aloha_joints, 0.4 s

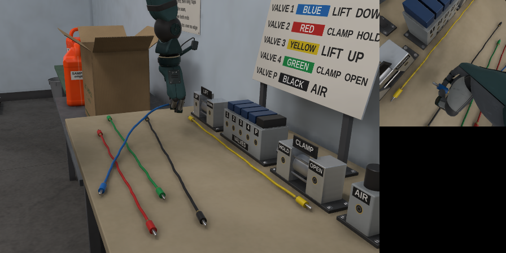R joints -17 76 88 14 112, 538 176 82, 8 61 -79, -4 -79 -61, 0, tips 17 36 105, 19 58 107, 6 45 63. Torso joints 935. Base. Camera 186 -928 406, 33 89 -32, 94 -34 1
[-0.303, 1.321, 1.539, 0.238, 1.952, 0.00, 0.017, 0.036, 0.105, 0.019, 0.058, 0.107, 0.006, 0.045, 0.063, 0.935, 0.000, 0.000, 0.000]

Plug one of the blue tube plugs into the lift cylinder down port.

[-0.291, 1.364, 1.441, 0.293, 1.941, 0.00, 0.020, 0.053, 0.096, 0.022, 0.039, 0.094, 0.006, 0.045, 0.063, 0.935, 0.000, 0.000, -0.001]
